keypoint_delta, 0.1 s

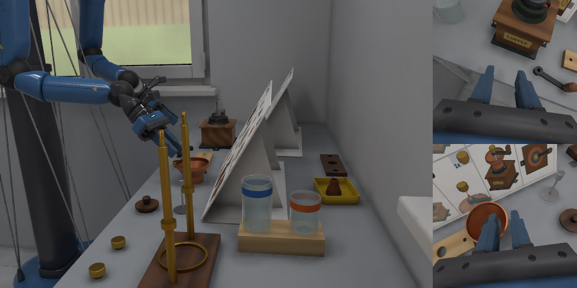R -123 292 941, 68 66 -33, -44 0 -90, 22. L -174 301 1363, 71 70 5, 7 1 -100, 37. Base. Camera 397, -1 28 96, 100 3 0

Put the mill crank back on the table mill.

R516523493499501500499500500 L502505465493500478507500479 B500500500
